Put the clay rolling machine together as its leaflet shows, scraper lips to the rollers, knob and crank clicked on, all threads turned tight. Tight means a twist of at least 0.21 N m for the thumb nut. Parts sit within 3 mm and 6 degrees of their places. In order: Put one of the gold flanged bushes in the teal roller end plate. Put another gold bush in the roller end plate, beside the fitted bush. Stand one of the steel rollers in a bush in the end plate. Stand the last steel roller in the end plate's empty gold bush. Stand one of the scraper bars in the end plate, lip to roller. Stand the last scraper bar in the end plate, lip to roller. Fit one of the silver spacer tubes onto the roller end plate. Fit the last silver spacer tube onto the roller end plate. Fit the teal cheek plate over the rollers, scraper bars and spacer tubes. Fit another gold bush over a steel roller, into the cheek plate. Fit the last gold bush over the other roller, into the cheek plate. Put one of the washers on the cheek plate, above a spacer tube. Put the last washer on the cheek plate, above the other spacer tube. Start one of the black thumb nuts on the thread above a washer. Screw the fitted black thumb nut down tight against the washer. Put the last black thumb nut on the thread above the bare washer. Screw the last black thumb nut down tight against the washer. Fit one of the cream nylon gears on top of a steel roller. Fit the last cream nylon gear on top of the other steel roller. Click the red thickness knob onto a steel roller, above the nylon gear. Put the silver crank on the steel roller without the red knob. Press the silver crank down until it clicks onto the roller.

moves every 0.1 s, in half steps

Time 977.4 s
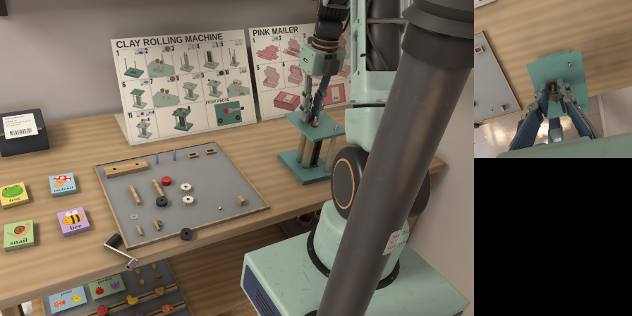C534 R560628498501600499590499544022e552512423

hold
R500500500
hold
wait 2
R499474499
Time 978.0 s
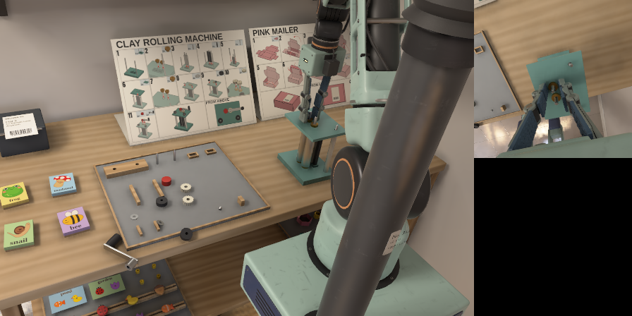C534 R560628498501600499590500544026e552513423

R497452497
R492450491500506500500
R479464481500512500500
R457484463500518500500
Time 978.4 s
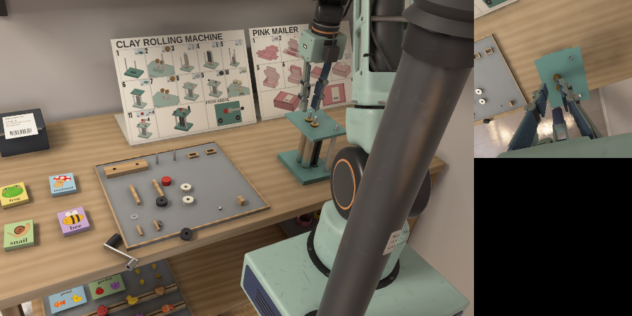C534 R557618495501600500592499539026e551509417

R436496445500524500500
R425508436499528501500
R422514436499530501500
R422520436499532501500
